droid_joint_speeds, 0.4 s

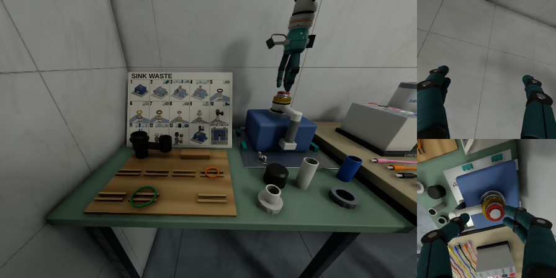R joints 73 84 -48 76 91 -94 51, 512 -500 221, 0 -1 -100, 76 -65 1, 60, tips 0 -39 146, 12 38 147, -12 38 147. L joints 164 -17 43 59 98 103 -166, 357 34 901, 91 40 -10, 0 -22 -97, 126, tips 0 75 145, 12 -74 147, -12 -74 147. Torso joints 448. Base. Head -27 29. Camera 186 -42 283, 78 -40 -48, -46 -89 0

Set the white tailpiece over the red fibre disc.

[-0.19, 0.32, 0.14, 0.94, 0.21, 0.06, 0.06, 0.46, 0.000, 0.000, 0.000, 0.000, 0.000, 0.000, 0.000, 0.000, 0.000, 0.00, 0.00, 0.00, -0.01, 0.00, 0.00, 0.00, 0.00, 0.000, 0.000, 0.000, 0.000, 0.000, 0.000, 0.000, 0.000, 0.000, 0.000, 0.000, 0.000, 0.000, 0.00, 0.00]
